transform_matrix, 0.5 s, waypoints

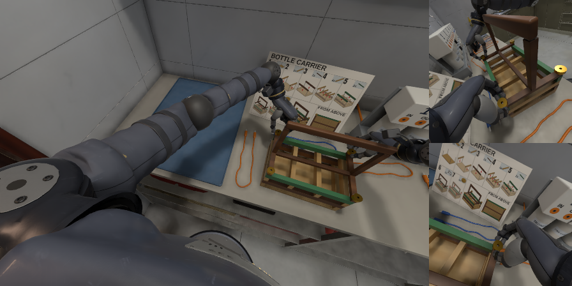R 612 -297 135, -1 27 -96, 100 2 0, 19, tips 14 29 124, 24 64 125, 7 62 125, -10 41 57, -22 41 52. L 593 -30 136, -28 0 -96, 1 100 0, 20, tips 15 -29 124, 24 -64 125, 6 -64 125, -10 -42 57, -22 -42 51. Base. Head 25 55. Camera 116 29 642, 52 24 -82, 42 -91 0
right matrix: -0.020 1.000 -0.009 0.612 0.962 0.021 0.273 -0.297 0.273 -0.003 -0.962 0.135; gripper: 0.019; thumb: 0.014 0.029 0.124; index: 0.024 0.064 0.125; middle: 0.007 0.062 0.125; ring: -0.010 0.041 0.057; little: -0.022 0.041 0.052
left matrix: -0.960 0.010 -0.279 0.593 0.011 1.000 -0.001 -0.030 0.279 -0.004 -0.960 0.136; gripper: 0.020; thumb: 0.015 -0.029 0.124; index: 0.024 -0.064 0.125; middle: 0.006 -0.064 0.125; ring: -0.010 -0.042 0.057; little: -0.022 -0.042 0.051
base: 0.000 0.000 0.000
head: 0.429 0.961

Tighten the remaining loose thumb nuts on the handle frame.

right matrix: -0.516 0.843 -0.152 0.614 0.811 0.538 0.229 -0.296 0.274 -0.005 -0.962 0.134; gripper: 0.031; thumb: 0.015 0.023 0.124; index: 0.024 0.070 0.125; middle: 0.007 0.069 0.125; ring: -0.010 0.040 0.060; little: -0.021 0.039 0.055
left matrix: -0.843 -0.479 -0.244 0.592 -0.460 0.878 -0.133 -0.029 0.278 0.000 -0.961 0.136; gripper: 0.028; thumb: 0.015 -0.026 0.124; index: 0.024 -0.069 0.125; middle: 0.006 -0.070 0.125; ring: -0.010 -0.041 0.059; little: -0.022 -0.041 0.053
head: 0.431 0.959
